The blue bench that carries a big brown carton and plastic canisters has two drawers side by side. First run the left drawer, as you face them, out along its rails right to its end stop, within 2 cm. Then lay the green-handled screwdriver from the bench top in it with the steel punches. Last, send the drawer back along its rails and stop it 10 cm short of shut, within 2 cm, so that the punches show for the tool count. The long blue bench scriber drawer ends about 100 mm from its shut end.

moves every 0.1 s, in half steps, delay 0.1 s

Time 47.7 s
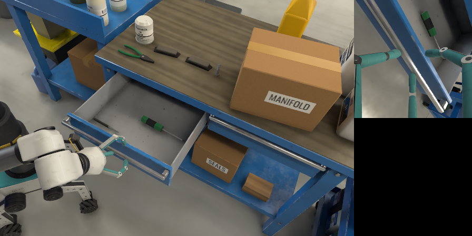C551 R463695368534572561593465489055t500466700i529516699m470516699e346655321

R566498620505500496500m502502500
R567498622505500496500
R567498622
R564496619505500496500e568520570
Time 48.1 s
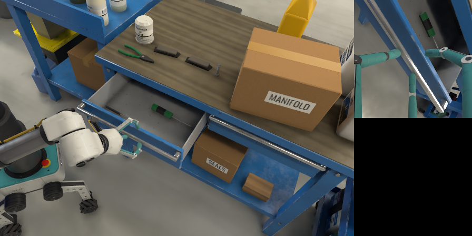C551 R473695386535570563593464489055t500466700i529516699m470516699e357659329

R560496612
R554496601505500496500t500502499m502503500
R546496587
R537496570m503503501
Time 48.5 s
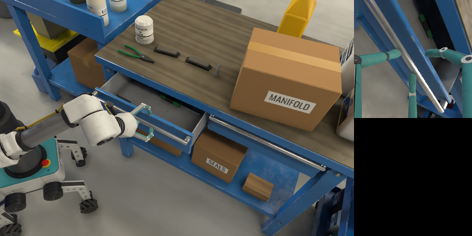C551 R482695402535568564592464488054t500467699i529516699m470516699e367662339

R529496556
R524496545
R517496537t500499501
R511498524501500498500m504503500
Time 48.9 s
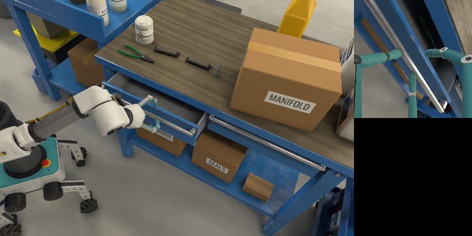C551 R487694411536568564592464487054t500468699i529516699m470516700e372662345

Rm504504500
R502498508
hold
hold
R493492492
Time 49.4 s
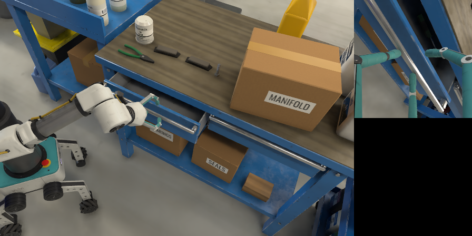C551 R488695413536567564592463487054t500467700i529516699m471516700e374662347

R485488477t500497500i502501501m501506500
R472474454t500492500i507504500m495508499
R460460435t500487500i511507500m487506500
R452442420t500488500i511506500m487503500
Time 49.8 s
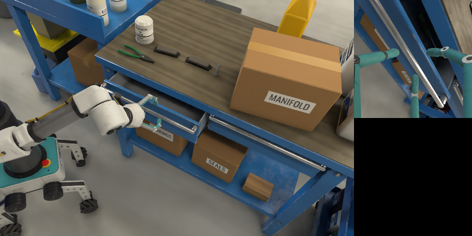C551 R486693409536567565592463487066t500461700i534519700m469523699e372662345

R448430415
R449426417e464484442
R452428422
R461438436
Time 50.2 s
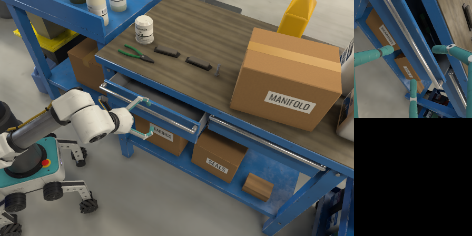C551 R479683396537567565592462487085t500451700i542524700m458525700e366660335

R470452453
R480470473
hold
hold
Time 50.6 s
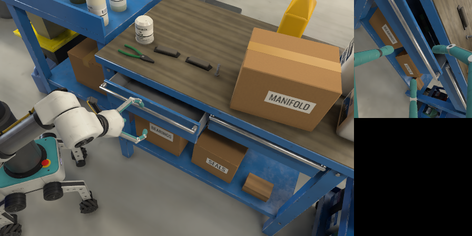C551 R475676388536567565592463487085t500451700i542524700m458525700e362658330

hold
hold
hold
hold
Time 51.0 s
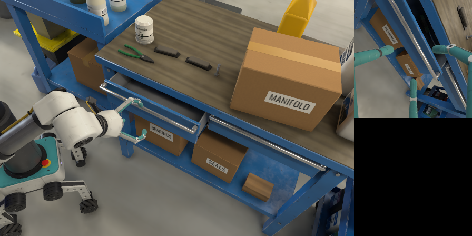C551 R474676388536567565592463487085t500451700i542524700m458525700e362658329

hold
hold
hold
hold
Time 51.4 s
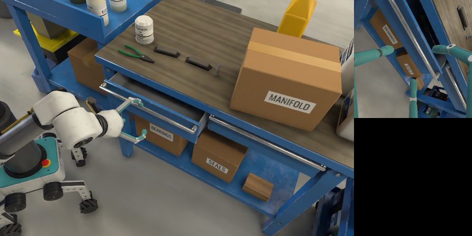C551 R474676388536567565592463487085t500451700i542524700m458525700e362658329

done
